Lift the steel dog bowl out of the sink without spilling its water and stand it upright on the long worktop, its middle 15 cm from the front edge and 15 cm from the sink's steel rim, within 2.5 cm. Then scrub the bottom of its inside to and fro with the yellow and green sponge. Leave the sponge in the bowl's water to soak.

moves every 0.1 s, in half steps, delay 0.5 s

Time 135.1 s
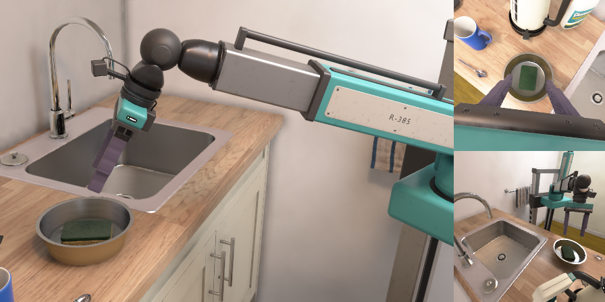C524 R444620470456590493485500599082e499563478

hold
hold
hold
hold
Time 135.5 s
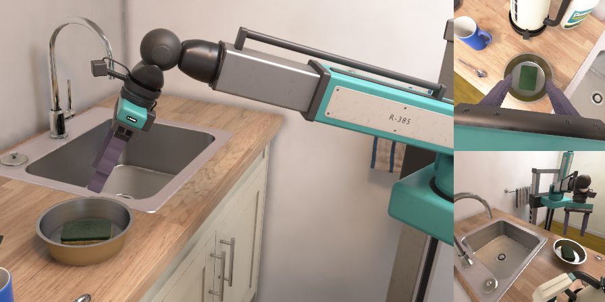C524 R444620470456590493485500599082e499563478

hold
hold
hold
hold
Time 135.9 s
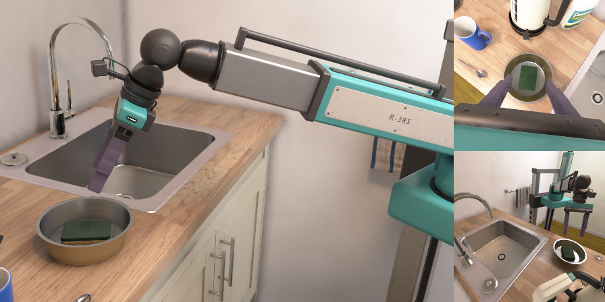C524 R444620470456590493485500599082e499563478

hold
hold
hold
hold
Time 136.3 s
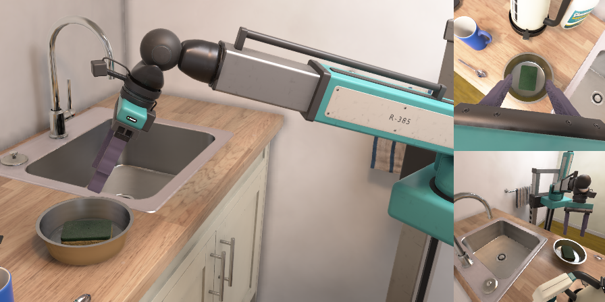C524 R444620470456590493485500599082e499563478

done
